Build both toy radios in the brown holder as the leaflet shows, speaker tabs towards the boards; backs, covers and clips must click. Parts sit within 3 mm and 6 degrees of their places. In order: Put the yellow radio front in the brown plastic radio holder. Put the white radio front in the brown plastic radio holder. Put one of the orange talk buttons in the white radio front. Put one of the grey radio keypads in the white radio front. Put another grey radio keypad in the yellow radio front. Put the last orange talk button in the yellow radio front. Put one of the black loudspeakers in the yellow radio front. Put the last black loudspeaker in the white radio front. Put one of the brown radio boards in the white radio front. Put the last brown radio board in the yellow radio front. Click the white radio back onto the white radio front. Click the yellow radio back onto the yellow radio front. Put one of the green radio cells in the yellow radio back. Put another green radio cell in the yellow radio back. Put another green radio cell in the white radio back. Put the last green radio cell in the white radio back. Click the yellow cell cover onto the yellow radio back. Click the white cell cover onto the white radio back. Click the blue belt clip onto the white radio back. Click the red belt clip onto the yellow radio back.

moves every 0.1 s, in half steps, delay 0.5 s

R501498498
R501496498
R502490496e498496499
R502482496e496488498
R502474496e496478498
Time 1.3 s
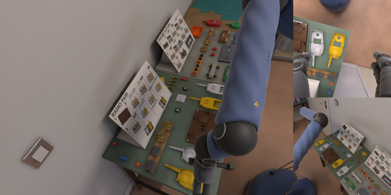C551 R524687298500600500476500403152t500408677i515590678m485590678e579573389

R501468498e496472500
R503460499e497466501
R503452499e498460499
R502446496e501456498
R502444496e501456498
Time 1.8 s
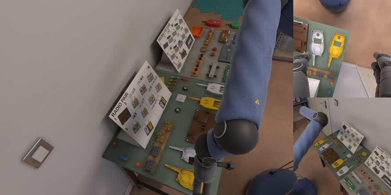C551 R524684298500600500476500403152t500408677i515590678m485590678e579569389

R502452496e498462499
R501458498e496464500
R501458498e496462500
R502454496e496460498
R502454496e498460499
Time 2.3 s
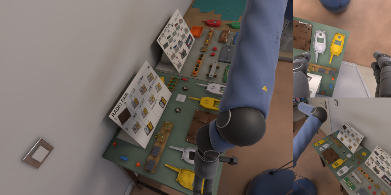C551 R524672298500600500475500403152t500408677i515590678m485590678e580558389

R502456496e496462498
R502454496e496462500
R502452496e498460499
R501458498e498462499
R504460497e496464498
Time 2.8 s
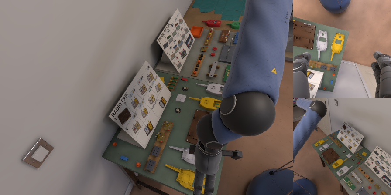C551 R524662298500600500476500403152t500408677i515590678m485590678e580549389

R504456497e496462500
R502450496e498458499
R501454498e498460499
R502456496e496462498
R502456496e496462500
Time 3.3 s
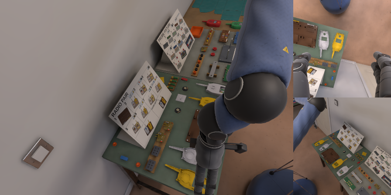C551 R524650298500600500476500403152t500408677i515590678m485590678e580536389

R502456496e496462500
R501454498e498460499
R502456496e498462499
R502456496e498464499
R504460497e496466500
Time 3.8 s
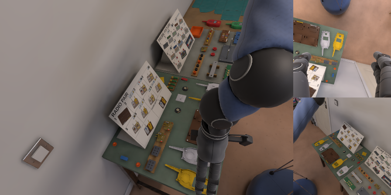C551 R524638298500600500476500403152t500408677i515590678m485590678e580524389

R504460497e496464500
R502456496e496462498
R502454496e498460499
R502456496e498462499
R502458496e496464500
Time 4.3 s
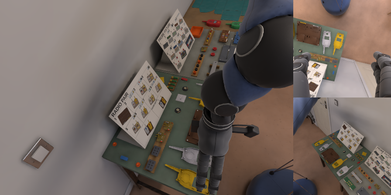C551 R524627298500600500476500403152t500408677i515590678m485590678e580514389

R501454498e496462500
R501454498e496460500
R502458496e496460498
R503468495e494466499
R504476497e494478499
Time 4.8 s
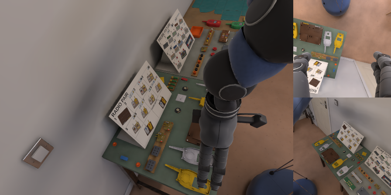C551 R524616298500600500476500403152t500408677i515590678m485590678e580503389

R503484499e496488500
R501490498
hold
R502496496
hold
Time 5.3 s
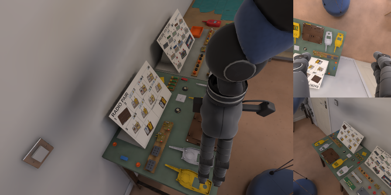C551 R524607298500600500476500403152t500408677i515590678m485590678e579492389

hold
B502500500
B507500500
B515500500
B524500500
B531500500
B537500500
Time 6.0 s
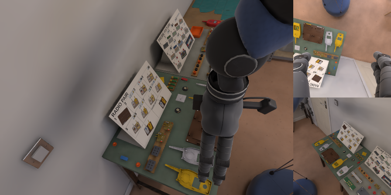C551 R523606298500600500476500403152t500408677i515590678m485590678e579492389

B542500500
B545500500
B545500500
B544500499
B540500499
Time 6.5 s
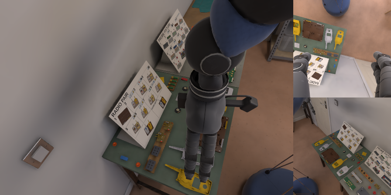C551 R512607301500600500475500403152t500408677i515590678m485590678e566492392

B535500500
B528500500
B520500500
B511500500
hold
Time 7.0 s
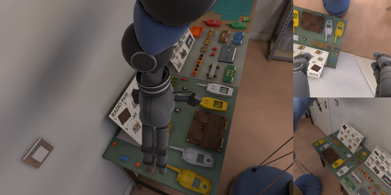C551 R492607306500600500475500403152t500408677i515590678m485590678e548492397

hold
hold
hold
hold
hold
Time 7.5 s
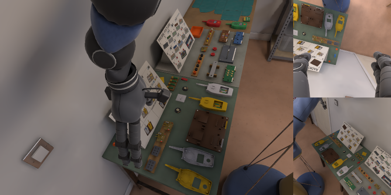C551 R480607310500600500475500403152t500408677i515590678m485590678e536491400

hold
hold
hold
R512520495t500508500i500492500m500492500
R521546495t500512500i500488500m500488500
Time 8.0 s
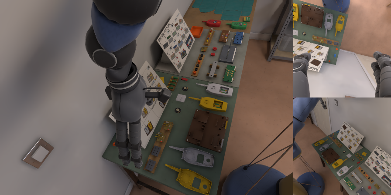C551 R480606309500600500475500403152t500408677i515590678m485590678e536492400

R531576493500502500500t500511500i500489500m500489500
R538594492500504500500t500509499i500490499m500490499e472556510
R545610492500506500500t500507499i500489499m500489499e468564506
R548614491500506500500t500506500i500489500m500489500e466570505
R550616490500506500500t500506500i500488500m500488500e466576505
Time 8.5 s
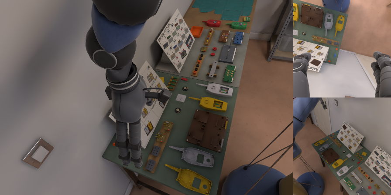C551 R481608309500600500475500403152t500410677i515588679m485588679e535492400

R552618491500508500500t500507500i500488500m500488500e468578501
R550618490499508502500t500508500i500490500m500490500e469582500
R549620492499508502500t500508500i500495500m500495500e469586495
R548618494500506500500t500509500i500497500m500497500e471588492
R548616491500506500500t500509500e473590491
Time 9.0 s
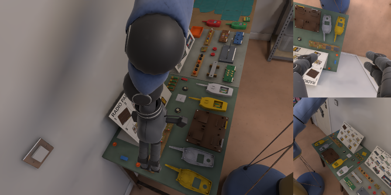C551 R491636308500600500471500404117t500427677i515567678m485567678e526511401

R550616490500506500500t500499500i500496500m500496500e475594487
R551620493500508500500t500499500i500499500m500499500e478594486
R549618492499508502500t500501500i500498500m500498500e481594484
R549618492499508502500t500508500i500495500m500495500e485598485
R549618492499506502500t500502500i500499500m500499500e489600487
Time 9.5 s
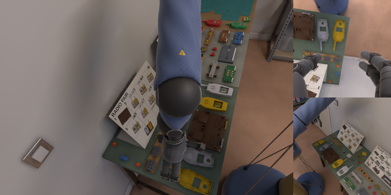C551 R503665307500600501465501406095t500438677i515556678m485556678e520528400

R548616491500506500500t500501500i500502500m500502500e490602484
R544608493500506500500e496594487
R539596493e499584488
R531578493499502502500e501566489
R521562495
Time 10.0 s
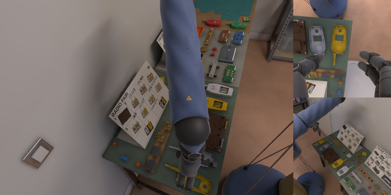C551 R515697305500600501459501409087t500443677i515552678m485552678e514552395

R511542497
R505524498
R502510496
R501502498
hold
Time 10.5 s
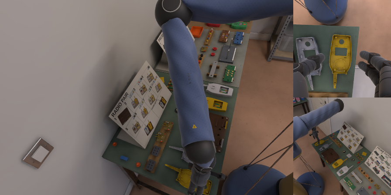C551 R526726304500600500455500411088t500444677i515554678m485554678e513577389

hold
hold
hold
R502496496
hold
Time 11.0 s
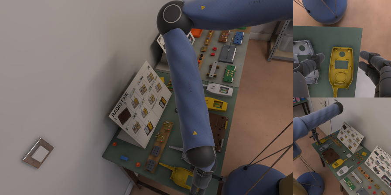C551 R527731304500600500455500410088t500444677i515554678m485554678e513580389

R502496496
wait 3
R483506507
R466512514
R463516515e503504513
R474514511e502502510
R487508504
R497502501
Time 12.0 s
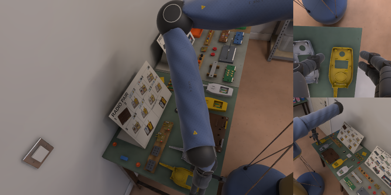C551 R526730303500600500455500410088t500444677i515554678m485554678e513580389

hold
hold
R502510501
R504524502499498502500e509538518
R503528499e512552524
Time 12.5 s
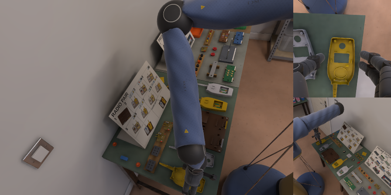C551 R519734307500600500455500410088t500444677i515554678m485554678e514581391

R503522499e511544522
R502510496e507526513
Re503512506
hold
hold
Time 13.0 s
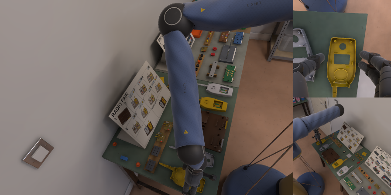C551 R520738307500600500456500410088t500444677i515554678m485554678e515587394

Rt500501500
Rt500504500i500496500m500496500
Rt500505500i500495500m500495500
R501498498m500495500
Rt500505500i500495500m500495500
Rt500505500i500495500m500495500
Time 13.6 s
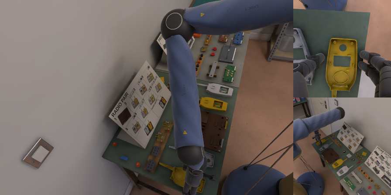C551 R520739307499600500456499410088t500443677i515554678m485554678e516590395

Rt500505500i500495500m500495500
Rt500505500i500495500m500495500
Rt500499500i500495500m500501500
Rt500499500i500495500
Rt500501500i500499500m500499500
Rt500507500i500497500m500495500
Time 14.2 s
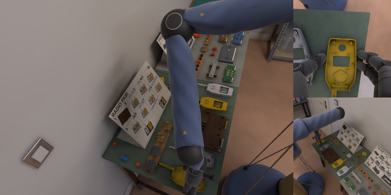C551 R520739307499600500456499410075t500450677i515547678m485548678e516590395

Rt500512498i500494499m500492499
R501494498t500514498i500492499m500490499
R503474499i500491499
R507450508t500513499i500490499m500489499e498462521
R523438539e504450549
R544444572e513452579
R559464600e526470601
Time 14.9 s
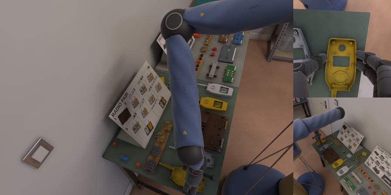C551 R520739307499600500456499410071t500452677i515543678m485547678e516590395

R566486615e535480611
R567496623501498498500e543484617
R567498618e550490616
R569498619e557490615
R570498617e565490617
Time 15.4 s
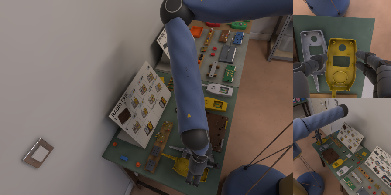C551 R527727321499600499456499410070t500452677i515543678m485546678e518580410

R567496618e574486622
R567496618501498498500e584486620
R565498614e591488615
R561502604e595494608
R549510584e602520602
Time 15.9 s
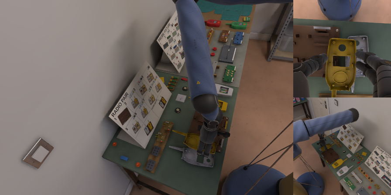C551 R545727353499600499457499410070t500452677i515543678m485546678e532576440

R538516562e606546591
R522520536e579548561
R508522515e545540530
R500514500e519522512
Re511510506
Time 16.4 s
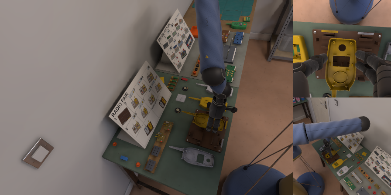C551 R560727381500600499458499409070t500452677i515543678m485546678e556576469

hold
hold
hold
hold
R503508495e514518507
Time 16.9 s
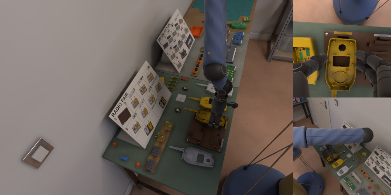C551 R563732386500600500458500409070t500452677i515543678m485546678e566584477

R505516496501500503500e523530512
R505518496e528536515
R502514496e527530514
R502508496
hold
